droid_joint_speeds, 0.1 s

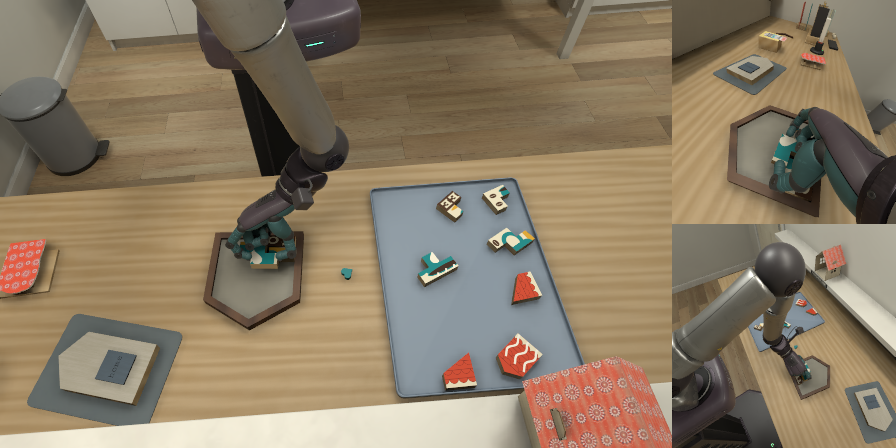R joints 7 65 19 118 76 -61 35, 437 -68 41, 42 -10 -90, -21 -98 1, 26, tips 17 19 107, 16 75 108, 6 45 63, -10 43 56, -22 42 51. Torso joints 814. Base. Camera 856 9 750, -55 7 -83, 19 98 -4

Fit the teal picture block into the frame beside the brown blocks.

[0.01, 0.03, -0.01, 0.02, -0.12, 0.00, 0.02, 0.89, 0.000, 0.000, 0.000, 0.000, 0.000, 0.000, 0.000, 0.000, 0.000, 0.000, 0.000, 0.000, 0.000, 0.000, 0.000, 0.000, 0.000, 0.000, 0.00]
